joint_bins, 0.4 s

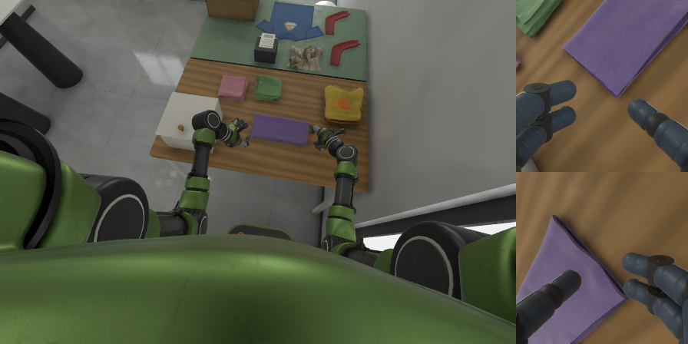R joints 6 -3 91 65 -41 97, 602 -180 61, 53 18 -83, -63 -58 -52, 32, tips 0 -25 146, 12 24 147, -12 24 146. L joints 3 0 101 36 -98 20, 559 139 102, 66 -28 -70, -70 -57 -43, 40, tips 0 29 146, 12 -28 146, -12 -28 147. Torso joints 672. Base. Camera 88 8 871, 35 5 -93, 15 -99 0

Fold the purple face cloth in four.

127 146 121 104 87 132 65 128 128 128 128 128 128 128 128 128 138 119 158 140 115 154 81 128 128 128 128 128 128 128 128 128 128 128 128 128
